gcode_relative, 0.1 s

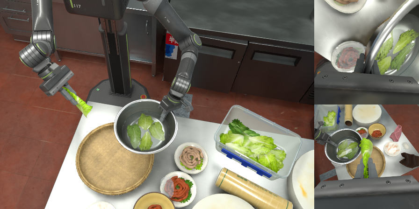R 675 122 1262, 23 62 -75, 94 -35 0, 7. L 510 427 965, 33 -27 -91, 70 -58 42, 12. Camera 1206 508 2127, -55 -9 -83, -19 98 2

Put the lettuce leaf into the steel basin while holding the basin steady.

T1 G91 G1 X-0.2 Y-2.2 Z-10.1 A0.0 B0.0 C0.0 S8.3
T2 G91 G1 X5.7 Y-21.3 Z-0.4 A0.0 B0.0 C0.0 S0.0
